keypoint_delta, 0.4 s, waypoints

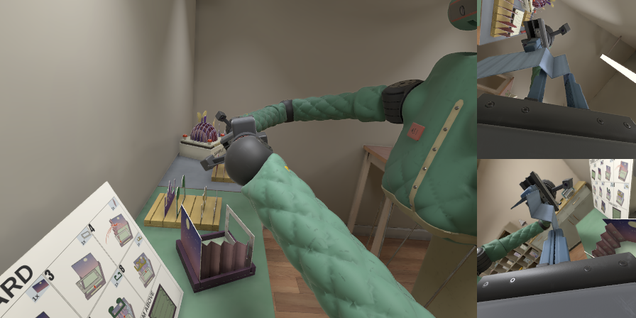R 24 217 722, 3 0 -100, -82 58 -3, 0. L 27 160 652, -3 0 100, -22 -97 0, 30. Camera 519, 3 33 94, 100 -8 0

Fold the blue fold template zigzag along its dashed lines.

R500500500496502499504497499 L498511500491515499506482499
